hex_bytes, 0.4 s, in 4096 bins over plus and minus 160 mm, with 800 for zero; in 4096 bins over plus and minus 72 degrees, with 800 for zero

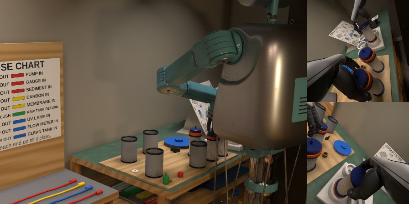R 443 503 1997, -1 100 1, -85 -1 53, 49, tips 15 13 124, 24 78 126, 7 78 126. L 297 524 1784, 0 100 -1, 9 -1 -100, 77, tips 15 -1 124, 24 -93 126, 6 -93 125. Base. Camera 658, 1 21 98, 100 -3 0

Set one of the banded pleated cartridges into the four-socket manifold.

8008008008008008004D67FF77980180188980180088B8017FE80397C800800800336800800800800800800800800800800800800
